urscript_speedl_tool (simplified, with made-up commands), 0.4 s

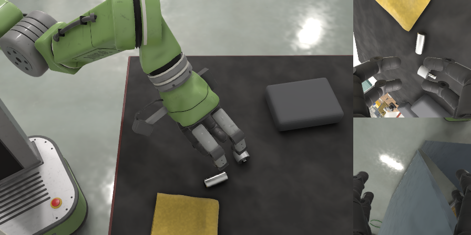R -987 428 -147, 0 100 0, 86 0 52, 126, tips 18 -74 147, 18 74 147, -18 74 147, -18 -74 147. L 61 534 281, 49 78 -39, -37 59 72, 29, tips 18 22 131, 18 -23 131, -18 -22 131, -18 22 130. Camera 590, -2 84 55, 100 2 0

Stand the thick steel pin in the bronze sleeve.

right: speedl(in_tool([0.000, 0.000, 0.000, 0.00, 0.00, 0.00]), a=5)
right: rq_move(0)
right: set_thumb([0.000, 0.000, 0.000])
right: set_index([0.000, 0.000, 0.000])
right: set_middle([0.000, 0.000, 0.000])
right: set_ring([0.000, 0.000, 0.000])
left: speedl(in_tool([0.009, 0.020, 0.001, -0.37, -0.23, 1.53]), a=5)
left: rq_move(195)
left: set_thumb([0.000, 0.000, 0.000])
left: set_index([0.000, 0.000, 0.000])
left: set_middle([0.000, 0.000, 0.000])
left: set_ring([0.000, 0.000, 0.000])
